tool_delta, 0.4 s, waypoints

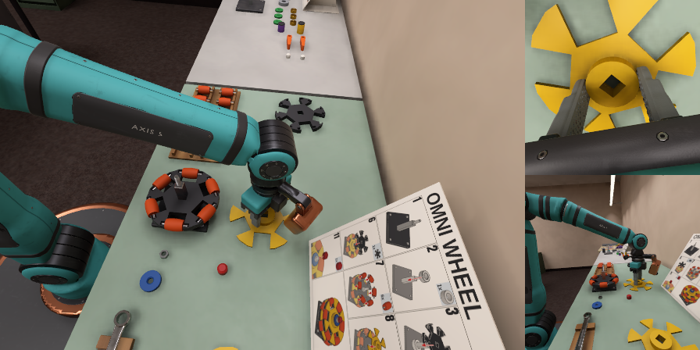R 32 562 310, 0 100 0, 65 0 76, 51. Camera 581, 4 80 60, 100 -5 0

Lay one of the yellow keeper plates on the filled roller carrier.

R505497443500500500490
